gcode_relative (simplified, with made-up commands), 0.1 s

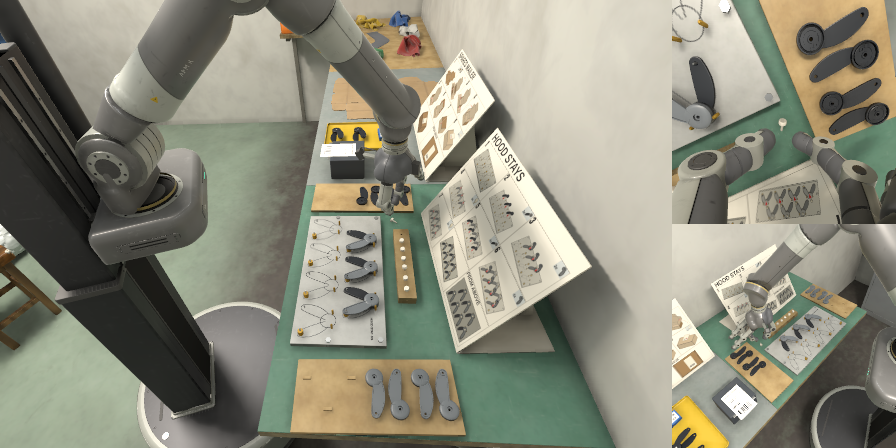R 621 -4 869, 4 3 -100, 73 68 5, 18, tips 0 -22 176, 30 125 157, 0 19 178, -30 124 157. Base. Camera 307 -674 1485, 16 71 -68, 96 -27 -6

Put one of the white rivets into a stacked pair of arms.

G91 G1 X0.0 Y-0.2 Z-0.4 A0.1 B0.3 C-0.6 S18.1
